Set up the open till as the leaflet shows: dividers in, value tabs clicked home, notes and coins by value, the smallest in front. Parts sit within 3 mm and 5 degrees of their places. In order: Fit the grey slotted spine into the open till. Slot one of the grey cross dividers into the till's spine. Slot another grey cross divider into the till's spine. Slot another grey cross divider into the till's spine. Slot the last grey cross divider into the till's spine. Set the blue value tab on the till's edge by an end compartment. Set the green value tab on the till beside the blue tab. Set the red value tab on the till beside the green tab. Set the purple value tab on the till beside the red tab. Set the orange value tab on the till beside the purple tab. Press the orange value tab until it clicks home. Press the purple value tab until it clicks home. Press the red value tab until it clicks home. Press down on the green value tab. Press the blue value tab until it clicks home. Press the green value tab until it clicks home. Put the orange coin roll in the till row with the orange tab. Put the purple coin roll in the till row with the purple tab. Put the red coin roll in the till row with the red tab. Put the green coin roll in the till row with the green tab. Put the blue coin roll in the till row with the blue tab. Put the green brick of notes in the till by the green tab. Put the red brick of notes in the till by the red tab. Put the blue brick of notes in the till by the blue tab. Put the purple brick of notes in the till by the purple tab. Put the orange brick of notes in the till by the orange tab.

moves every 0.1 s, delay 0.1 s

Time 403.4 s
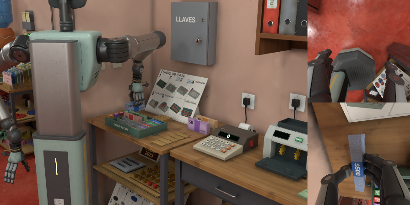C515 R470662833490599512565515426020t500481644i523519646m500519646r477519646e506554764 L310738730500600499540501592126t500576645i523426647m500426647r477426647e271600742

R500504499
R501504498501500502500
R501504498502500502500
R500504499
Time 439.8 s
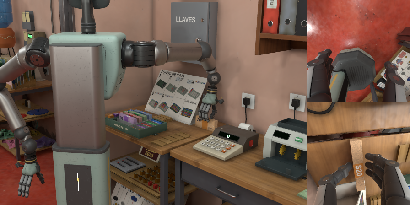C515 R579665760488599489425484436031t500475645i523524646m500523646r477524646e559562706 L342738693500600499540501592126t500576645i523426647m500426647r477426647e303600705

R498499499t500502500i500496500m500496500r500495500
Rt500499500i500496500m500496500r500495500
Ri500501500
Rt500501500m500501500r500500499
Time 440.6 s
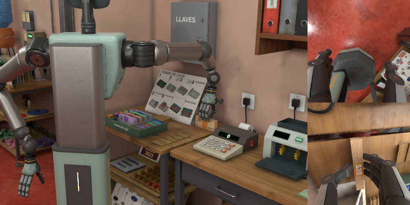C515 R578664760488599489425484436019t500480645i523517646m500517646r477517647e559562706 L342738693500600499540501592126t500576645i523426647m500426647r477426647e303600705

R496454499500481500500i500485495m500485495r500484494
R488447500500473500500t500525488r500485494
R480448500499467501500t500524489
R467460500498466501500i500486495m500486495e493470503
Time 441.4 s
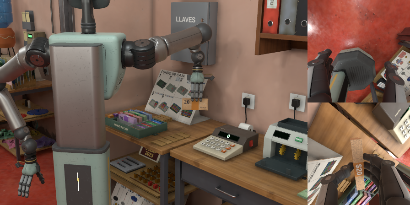C515 R559635761499598482493482402018t500481644i523517646m500517646r477517647e558539705 L342738693500600499540501592126t500576645i523426647m500426647r477426647e303600705

R436499499498462500500t500523490e479490521
R437499500499462500500e476489522
R437498500499461500500
R437498499499461500500
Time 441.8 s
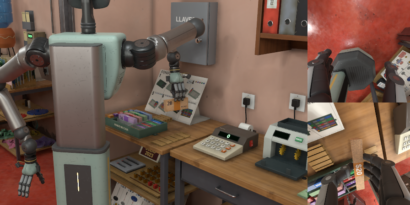C515 R531635762511598483548480415018t500480645i523517646m500516646r477516647e549534713 L342738693500600499540501592126t500576645i523426647m500426647r477426647e303600705

R438499499499461500500
R439499499499461500500
R437499499499461500500t500522490r500487495
R438499499500463500500e454491522
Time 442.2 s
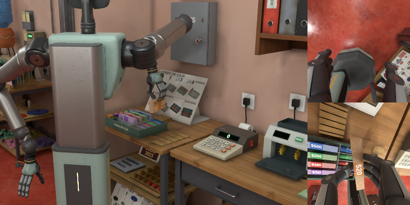C515 R506635762519598489584478451018t500480645i523516646m500516646r477516647e535530723 L341738693500600499540501592126t500576645i523426647m500426647r477426647e303600705

R439499499500464499500
R439498500500465499500
R439500499500467500500
R443506499500468500500
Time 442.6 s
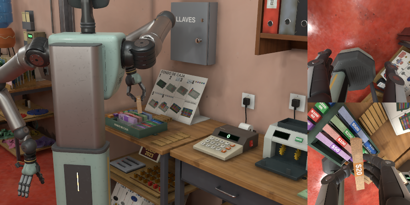C515 R479635762524597501597476505018t500480645i523516646m500516646r477516647e514526732 L341738693500600499540501592126t500576645i523426647m500426647r477426647e303600705

R451514499500470500500
R465526499500472500500
R481534499501477500500
R493529499501487501500
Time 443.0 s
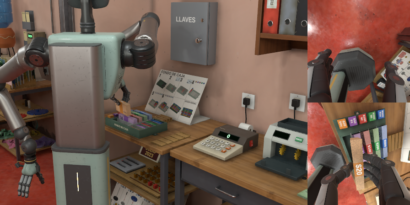C515 R453642763522597513580475554018t500480645i523516646m500516646r477516647e496530737 L341738693500600499540501592126t500576645i523426647m500426647r477426647e303600705

R499518499500494501500
R502507499
hold
hold
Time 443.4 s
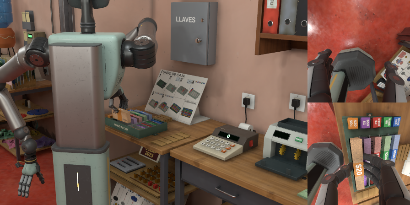C515 R451651763519597516573475564018t500480645i523516646m500516646r477516647e493535739 L342738693500600499540501592126t500576645i523426647m500426647r477426647e303600705

hold
hold
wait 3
R501499498
R502499498
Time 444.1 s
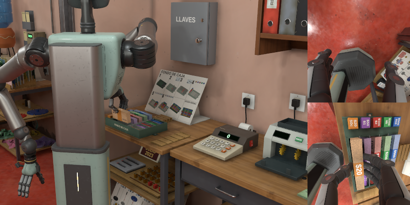C515 R451651763519597516573475564018t500480645i523516646m500516646r477516647e493535739 L341738693500600499540501592126t500576645i523426647m500426647r477426647e303600705

hold
R502499499
hold
hold
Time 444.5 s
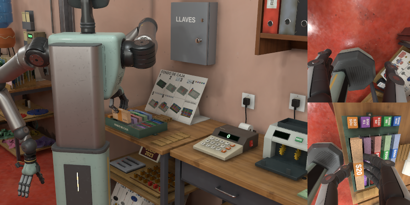C515 R451651763519597516573475564018t500480645i523516646m500516646r477516647e494535739 L341738693500600499540501592126t500576645i523426647m500426647r477426647e303600705

hold
R501501498
R502503498
R502504498
R502504498499500501500
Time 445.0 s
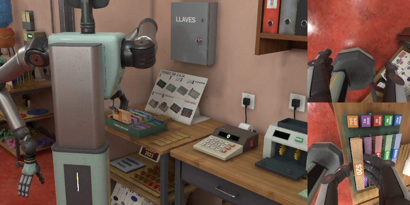C515 R452653763519597516573475564018t500480645i523516646m500516646r477516647e494536739 L341738693500600499540501592126t500576645i523426647m500426647r477426647e303600705

R502504498
R502503499500500500500
R501504499
R500504498
